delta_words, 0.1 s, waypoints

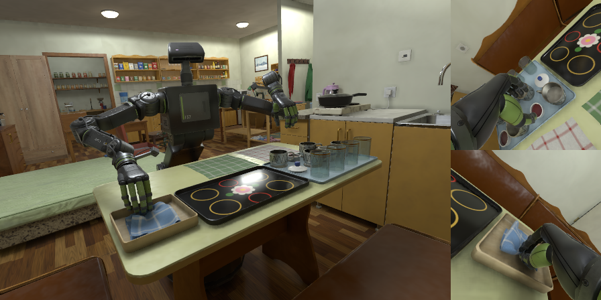R -243 295 606, 21 92 -34, 52 -40 -76, 0, tips 14 39 124, 22 51 126, 4 52 126, -12 47 121, -28 49 109. L 241 151 1041, -1 100 1, -43 -1 90, 52, tips 15 -14 124, 21 -81 125, 4 -81 125, -13 -81 122, -28 -83 109. Base. Camera 328, -2 23 97, 100 7 0

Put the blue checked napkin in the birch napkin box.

R left 3 down 2 away 5 tipaway 2 tipleft 1t503518493i498490496m500494497r500501500l500500500 L right 1 tipaway 0 open 1t500500500i500501500m500499500r500499500l500499500 B500500500
